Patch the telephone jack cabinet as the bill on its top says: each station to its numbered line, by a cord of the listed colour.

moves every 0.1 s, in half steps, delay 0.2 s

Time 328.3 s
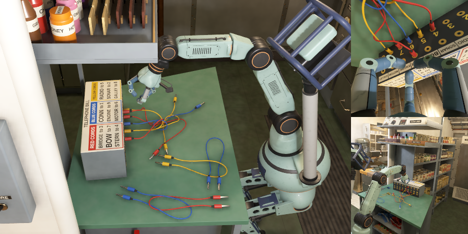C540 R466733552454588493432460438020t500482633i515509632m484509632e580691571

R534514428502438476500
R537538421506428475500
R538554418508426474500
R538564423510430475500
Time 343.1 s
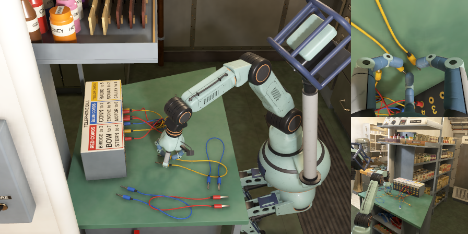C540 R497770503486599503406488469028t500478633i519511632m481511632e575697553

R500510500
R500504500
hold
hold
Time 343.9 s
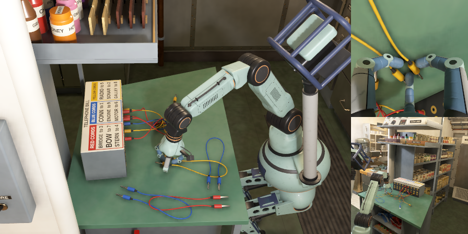C540 R497775503486599503406488468026t500480632i518510632m481511632e575697553

Ri500500501m504498500
Rt500502501i501500500m499500500
Rt500503501m499501500
Rt500503501
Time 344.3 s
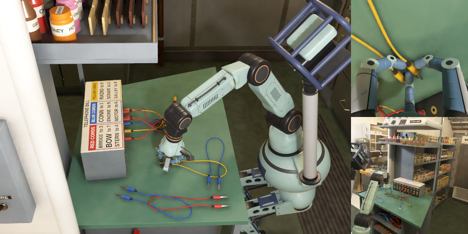C540 R497775503486599503406488468017t500485632i515509633m485508633e575697553

Rt500499501i499500500m501500500
Rt500502498i493496496m507496496
Rt500506495i487493491m513492491
Rt500511492i483490487m517491487
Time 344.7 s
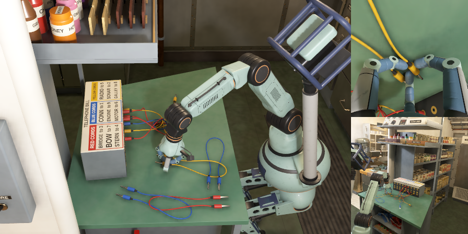C540 R497775503486599503406488468017t500488632i516509633m484509633e575697553

Rt500511493i483490487m516493488
R500500500t500507496i486491491m511497493
Rt500505498i488491493m508500496
hold
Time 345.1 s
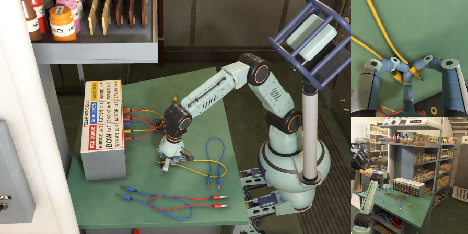C540 R497776503486599503406488468007t500491629i513510631m490501628e575697553

Ri488490492m509500495
hold
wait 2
R498488501
R494472502499496503500
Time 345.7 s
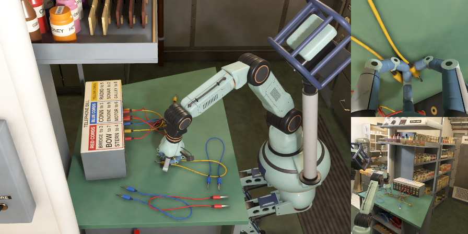C540 R497776503486599503406488468007t500491630i513510632m490500629e575697553

R484458508494488506500
R469452513490480512500
R452466520483468517500
R444488522478462521500
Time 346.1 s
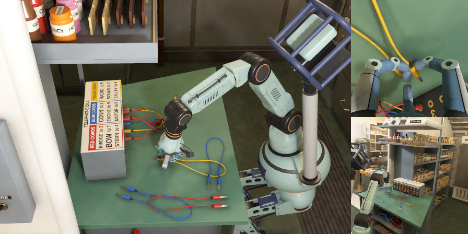C540 R496770504484599501408485465007t500491630i513510632m490500629e576696554

R441508519479466518500t500507496i486489490m510499494
R443522514484474514500t500508495i485488489m512498493
R447524506490486508500t500506497i487490492m510500495
R458516500497494503500i487489491
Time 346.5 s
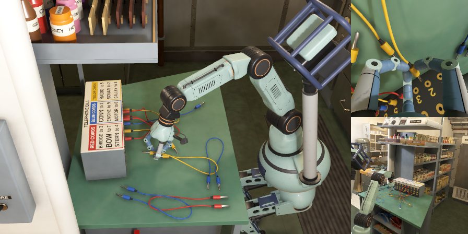C540 R484767507473594481422467447007t500491630i513510632m490500629e576695560

R471510498t500507496
R482504498m510499494
hold
hold
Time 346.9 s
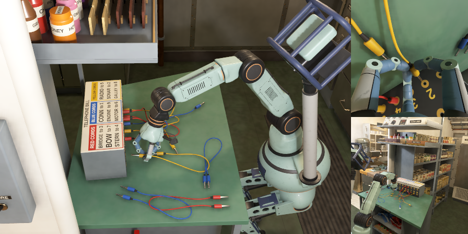C540 R474771508472593475427463443007t500492631i513511633m490500630e570699559

R500500500
hold
R497500499
R490498497499498498500
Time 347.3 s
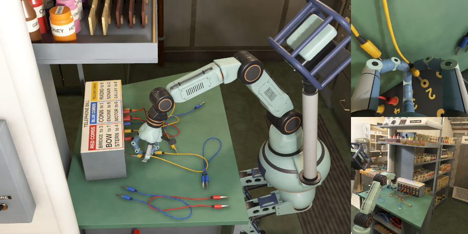C540 R473771508472593475427462443007t500492631i513511633m490500630e570699559

R482496498499498496500
R480496499
R484496497
R489498498
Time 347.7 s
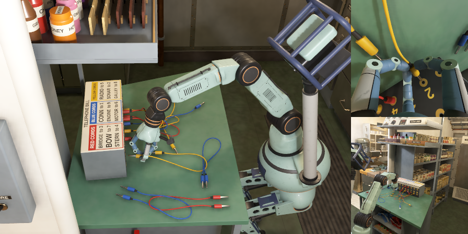C540 R471770507473593475427463442007t500492631i513511633m490500630e567701558

R489496500
R494498500
hold
hold
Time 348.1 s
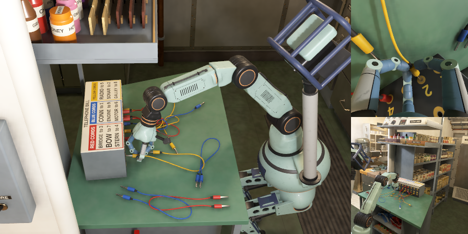C540 R468769507473593474427463442007t500492631i513510633m490500630e565703557

R498498501
R496496501499500503500
R496494501500502511500
R496492501498504518500
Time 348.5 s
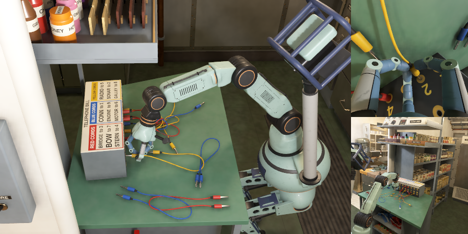C540 R468769507473593474427463442007t500492631i513510633m491500630e565704557

R494494500496506525500t500508495i484488488m512498492
R489498500494506530500t500510493i483487486m514498490
R489498498494508532500t500511493i481486485m515497489
R489500498494508532500t500510494i483487487m513498491
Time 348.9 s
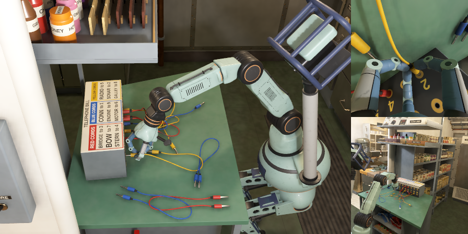C540 R466768507459587473432451446007t500492631i513510633m491499630e569699559

R489500500494506532500t500507496i486489490m510500494
R487500500495506527500t500509494i484488488m512499492
R489500498497504516500t500510493i482487486m513499490
Rt500511493i481486485m515498489
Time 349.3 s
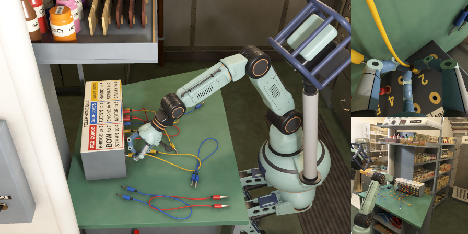C540 R464767506439574472443434451006t500492631i513511633m492499630e576695561

hold
hold
R492500501
R485500499499502503500
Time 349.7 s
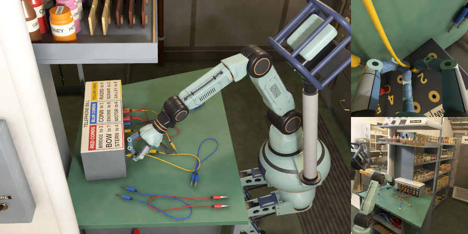C540 R464767506435571472445431452006t500492631i512511633m491499630e577694562

R478498497499502504500
R476498498499500504500
R478500499499500504500
R480500499499502504500
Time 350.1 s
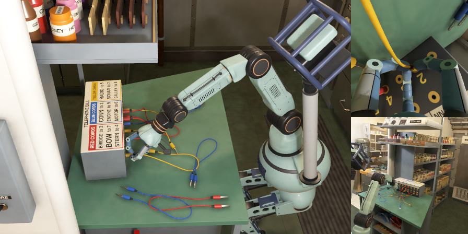C540 R462767506434570472446430453006t500492630i512510633m491498630e576694561

hold
hold
hold
R492500501t500506497i490493493m508499495
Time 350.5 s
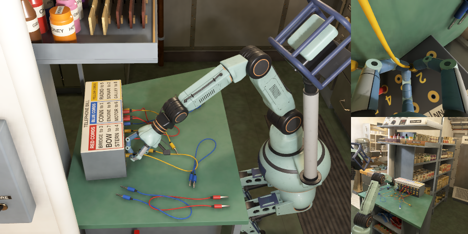C540 R461767506432568472447429453007t500491630i512509633m491497630e576695561

R498500501t500501500i499500500m501500500
R501502502t500498500i502501500m498501500
R501502502t500496500i503501500m497502500
R505502502
R514500503m498501500
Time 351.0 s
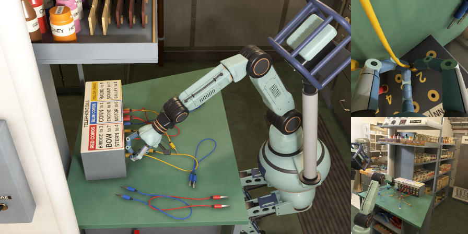C540 R462767506432568472448428454009t500490631i514511634m490498630e577694561

R520492503503500497500i501500500
R522484503506500494500t500499500i500500499m497502500
R522470503512500487500t500498501i499498499m497506501
R524454502520500478500t500497501m498507502
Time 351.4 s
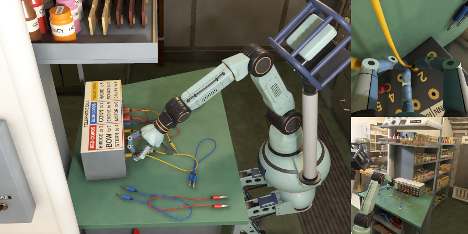C540 R464766507433569473447429453014t500487631i516511633m488499630e579693562

R522446501524500472500i499498500m499506502
R518446502524502472500
R513458502520502478500m500502501
R511472500515502484500t500500501i500499500
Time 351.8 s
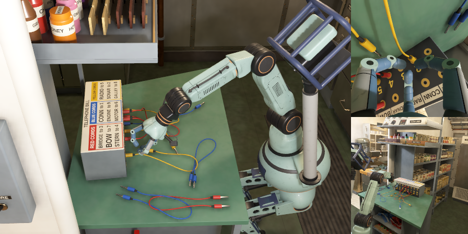C540 R470758507443580483438444445017t500484632i515510633m486506632e580692561

R506486500
R502496499
hold
hold
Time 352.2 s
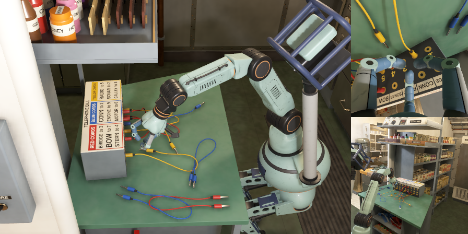C540 R472751508453588493432459440018t500483633i515509633m486508633e576695558

R507502495501490497500t500495500i504503500m495503500
R515504488501476497500
R529504479501458496500
R542506470502440493500i502501500
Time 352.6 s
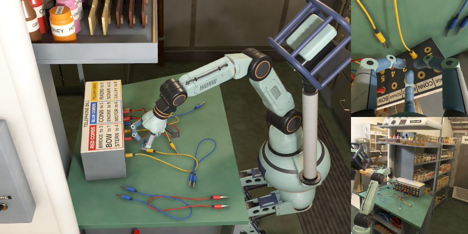C540 R473751507454588492433459438020t500482633i516509633m485508633e577695558

R548510463504430492500
R550510461504426492500
R552510460505424492500
R553510459506422494500
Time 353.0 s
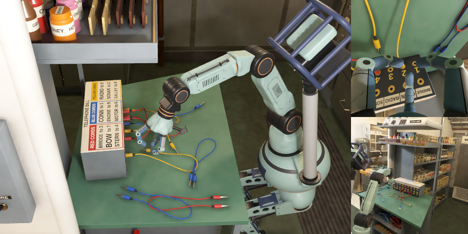C540 R482753501464590477462463415028t500478633i519511633m481511633e579693560

R553510459506422494500
R553508459507422495500
R553510459508422497500
R555510457510422498500
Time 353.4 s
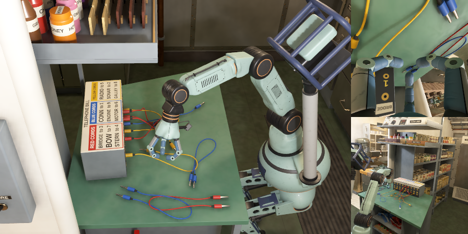C540 R494755492486593466514468406028t500478633i519511633m481511633e578694558

R555510457508422499500
R555510459509424501500
R555510459508424504500
R555510459508424504500
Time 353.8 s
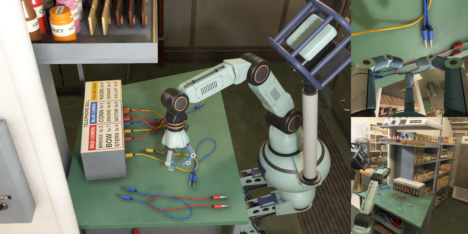C540 R507757483506595471564474428028t500478633i519511633m481511633e574698552

R555510459508424504500
R557510458506424504500
R558510460505424507500
R558510460503424508500
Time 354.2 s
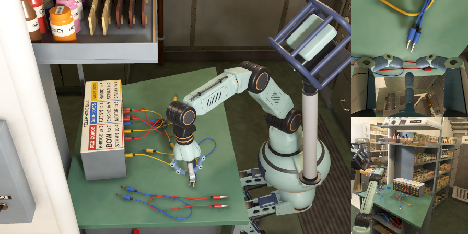C540 R520759474516597484594480474028t500478633i519511633m481511633e574701544

R555508463502428506500
R550508467502434506500
R537506474500452506500
R524504485499470504500
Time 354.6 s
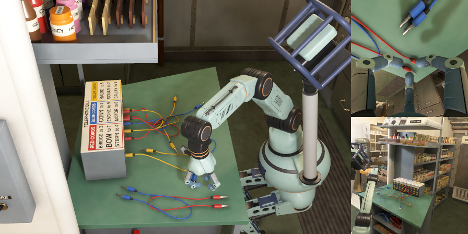C540 R533761466517598496594485529028t500478633i519511633m481511633e577703537

R511502494500484500500
R501500497500496500500
hold
hold
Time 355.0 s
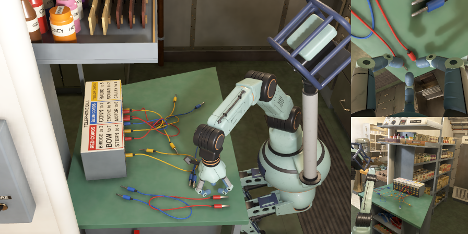C540 R539762463514599501584487553028t500478633i519511633m481511633e579703534

R503512501
R504526499
R504538499
R504548499
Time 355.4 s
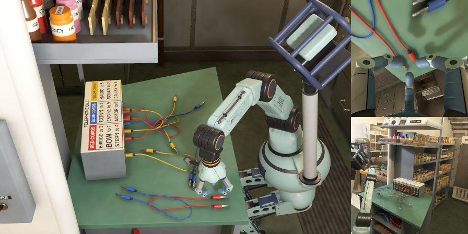C540 R539763463514599501584488553028t500478633i519511633m481511633e579703534

R504544499
R502534499
R500520500
R500512500
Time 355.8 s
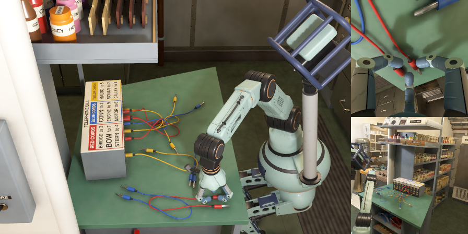C540 R539773462514599501584488553028t500478633i519511633m481511633e579703534

hold
hold
Rt500499501
Rt500504501i496497500m504498500
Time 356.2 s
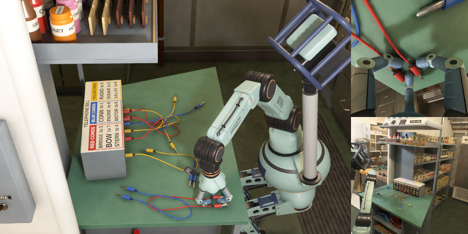C540 R539775462514599501584488553028t500479632i519511633m481511633e578703534

Rm505498500
Rt500504501i495497500m505498500
R500504500t500503501i495497500m505497500
Rt500503501i499500500m501500500
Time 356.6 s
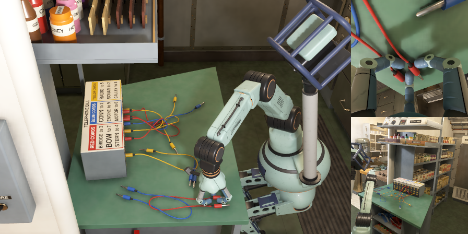C540 R539775462514599501584488553021t500483632i516509633m484509633e578703534

hold
Rt500503500
Rt500504500
hold
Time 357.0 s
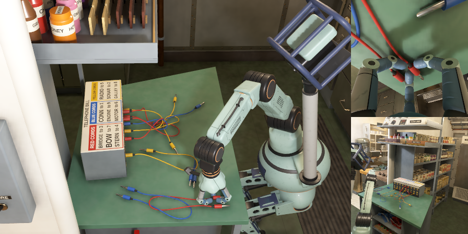C540 R539775462514599501584488553017t500486632i515509633m485509633e578703534

Rt500500499i497498498m503498498
Rt500505497i490494494m510494494
Rt500509493i484490488m516491488
Rt500511492i482490486m517491487
